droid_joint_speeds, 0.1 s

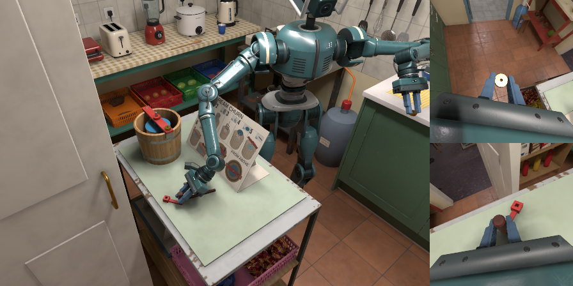R joints 50 58 -79 61 -155 63 108, 491 -644 869, 20 -74 -64, -97 -25 -1, 21. L joints 98 70 -83 129 -116 77 61, 480 261 1192, 69 -1 -72, -2 -100 0, 25. Torso joints 492. Base. Camera 1305 -624 1835, -76 12 -64, 16 99 0

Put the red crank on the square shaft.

[0.07, 0.16, 0.04, 0.29, 0.03, 0.14, -0.08, 1.00, 0.00, 0.00, 0.00, 0.00, 0.00, 0.00, 0.00, 1.00, 0.000, 0.000, 0.000, 0.00]
